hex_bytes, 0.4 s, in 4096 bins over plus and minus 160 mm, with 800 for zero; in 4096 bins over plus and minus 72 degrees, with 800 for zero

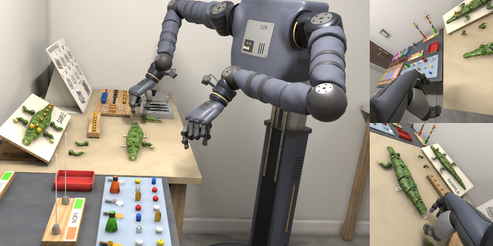R -138 470 1625, 0 100 1, -81 0 -59, 18, tips 15 23 124, 15 70 125, 6 43 73, -10 40 66, -21 39 59. L 70 424 1189, 0 100 0, 81 0 59, 34, tips 15 -13 124, 15 -80 125, 6 -43 74, -10 -41 66, -21 -39 60. Base. Camera 527, 3 29 96, 100 -9 0

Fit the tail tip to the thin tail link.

70F65E7E37FA7FD547CA58017E880E80181980C800800800800800800800800800800800800800800800A56800800800800800800800800800800800800800800800800800800
